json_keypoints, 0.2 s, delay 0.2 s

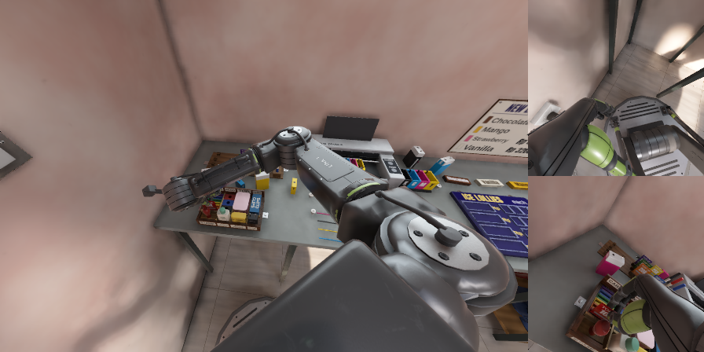R 497 -66 893, 4 -1 -100, 79 -62 4, 0, tips 15 39 124, 24 53 125, 6 53 126, -10 43 56, -22 41 51. L 110 187 631, -40 -54 -74, -85 -8 52, 96, tips 15 12 123, 21 -106 124, 4 -106 125, -13 -107 122, -28 -104 102. Base. Head -33 48. Camera 87 -42 1419, 56 -36 -74, -54 -84 0
{"right": {"points": [492.2, -64.9, 1013.0, 489.1, -60.2, 892.7, 504.8, -72.6, 893.5], "thumb": [14.9, 38.8, 124.1], "index": [23.7, 53.2, 125.4], "middle": [6.0, 52.7, 125.7], "ring": [-9.9, 43.0, 56.3], "little": [-21.7, 41.4, 51.3]}, "left": {"points": [157.8, 252.4, 719.7, 60.3, 182.7, 661.3, 158.9, 191.8, 600.9], "thumb": [15.0, 12.0, 123.1], "index": [21.1, -105.7, 124.2], "middle": [4.0, -106.2, 125.3], "ring": [-12.6, -106.9, 121.5], "little": [-28.2, -104.4, 102.2]}, "base": [0.0, 0.0, 0.000], "head": [-0.572, 0.834]}

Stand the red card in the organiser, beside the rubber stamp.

{"right": {"points": [498.9, -77.0, 1033.5, 490.6, -68.3, 913.0, 516.6, -88.8, 914.3], "thumb": [14.9, 32.5, 124.2], "index": [23.6, 61.1, 125.3], "middle": [6.0, 61.2, 125.6], "ring": [-9.9, 41.5, 59.3], "little": [-21.7, 40.3, 54.9]}, "left": {"points": [157.8, 252.6, 719.6, 60.3, 182.8, 661.4, 158.9, 191.9, 600.9]}}
